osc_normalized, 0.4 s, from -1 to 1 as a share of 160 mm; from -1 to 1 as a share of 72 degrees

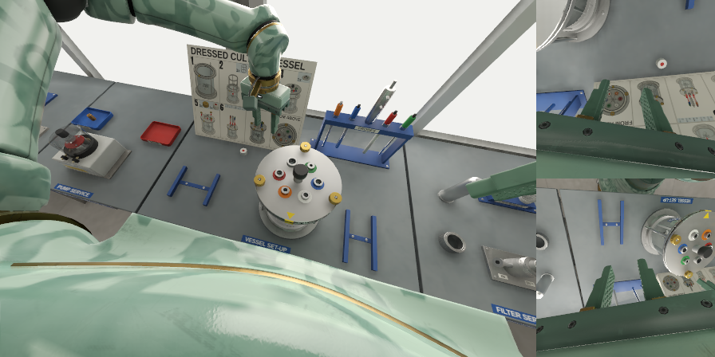R 294 -254 1163, 1 24 -97, -25 94 23, 34. L 482 118 1010, -1 -1 -100, 32 95 -1, 45. Base. Head 15 62. Camera 118 16 1385, 46 12 -88, 25 -97 0

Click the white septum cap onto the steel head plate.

[0.000, 0.000, 0.000, 0.000, 0.000, 0.000, 0.38, 0.071, 0.367, -0.446, 0.000, -0.001, 0.141, 0.19, 0.000, 0.000, 0.000, 0.000, 0.000]
